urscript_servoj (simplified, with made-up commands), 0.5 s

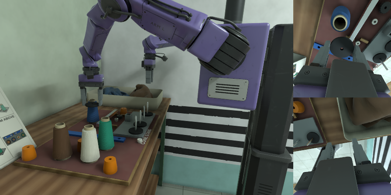R joints 126 58 57 115 -45 -97 70, 453 -239 185, 0 0 -100, 17 -99 0, 50. L joints 121 17 41 81 -30 -72 -4, 571 132 126, 1 0 -100, -91 -42 -1, 59. Torso joints 736. Base. Camera 62 762 341, 37 -90 -23, -92 -38 3
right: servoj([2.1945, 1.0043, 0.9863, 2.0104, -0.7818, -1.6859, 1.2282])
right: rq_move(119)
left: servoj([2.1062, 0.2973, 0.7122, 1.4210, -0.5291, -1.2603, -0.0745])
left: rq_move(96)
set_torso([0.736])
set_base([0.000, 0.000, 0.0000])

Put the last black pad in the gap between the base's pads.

right: servoj([2.1959, 1.0038, 0.9866, 2.0100, -0.7804, -1.6867, 1.2286])
left: servoj([2.2574, 0.1647, 0.7581, 1.7506, -0.5591, -1.0938, 0.2055])
left: rq_move(116)
set_base([0.000, 0.000, -0.0001])
